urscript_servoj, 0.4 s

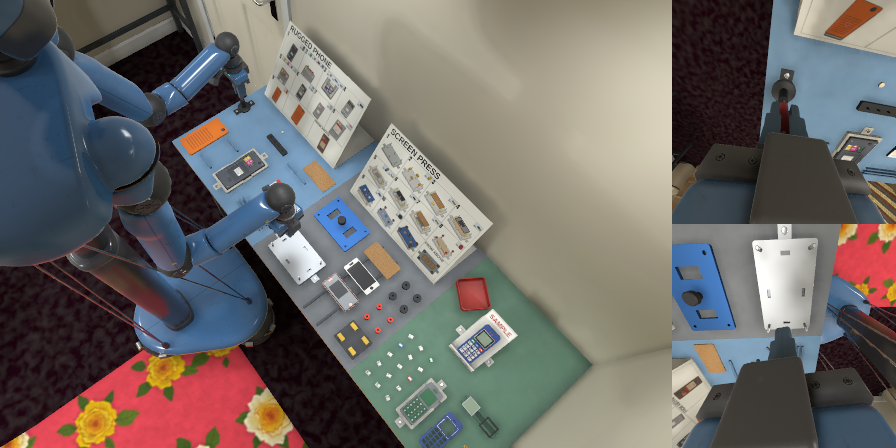R joints 12 -12 126 0 -112 69, 367 -271 136, 0 0 -100, -99 -15 1, 0. L joints 10 16 85 0 -100 -10, 555 295 89, 0 0 -100, 1 -100 0, 14. Torso joints 792. Base. Camera 151 -775 1407, 25 31 -92, 79 -62 0
servoj([0.2076, -0.2168, 2.1909, -0.0006, -1.9539, 1.2087]) # right
rq_move(255) # right
servoj([0.1731, 0.2801, 1.4859, -0.0001, -1.7447, -0.1661]) # left
rq_move(218) # left
set_torso([0.792])
set_base([0.000, 0.000, 0.0000])

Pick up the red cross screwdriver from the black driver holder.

servoj([0.2106, -0.2178, 2.1919, 0.0004, -1.9535, 1.2061]) # right
rq_move(254) # right
servoj([0.1715, 0.2862, 1.5960, 0.0095, -1.8613, -0.0165]) # left
rq_move(254) # left
